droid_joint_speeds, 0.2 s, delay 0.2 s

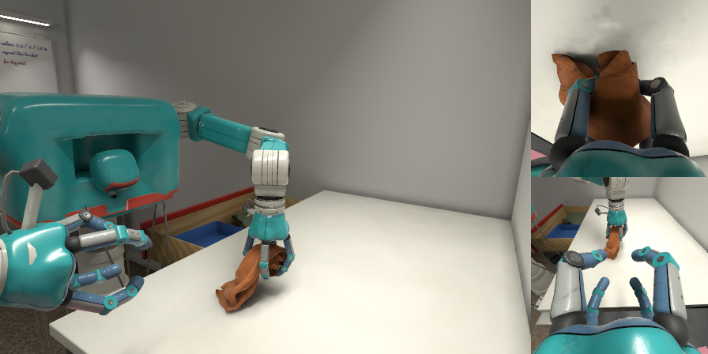R joints 52 49 -25 64 -50 85 -121, 554 -240 998, -1 96 -28, 71 -19 -68, 50, tips 0 -32 123, 31 0 123, 0 31 123, -31 0 124. L joints 78 24 -66 68 77 -90 -8, 538 75 847, 0 -1 -100, -42 91 -1, 26, tips 0 20 122, 20 0 122, 0 -19 122, -20 0 122. Torso joints 397. Base. Camera 899 -435 1177, -58 79 -21, 81 59 2

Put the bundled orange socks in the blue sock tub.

[0.00, 0.00, 0.00, 0.01, 0.00, 0.00, 0.00, 0.61, 0.000, 0.000, 0.000, 0.000, 0.000, 0.000, 0.000, 0.000, 0.000, 0.000, 0.000, 0.000, 0.12, 0.04, 0.01, 0.12, 0.00, -0.19, 0.18, 0.78, 0.000, 0.000, 0.000, 0.000, 0.000, 0.000, 0.000, -0.005, -0.001, 0.005, 0.000, 0.003, 0.000, 0.000, 0.000, 0.00]
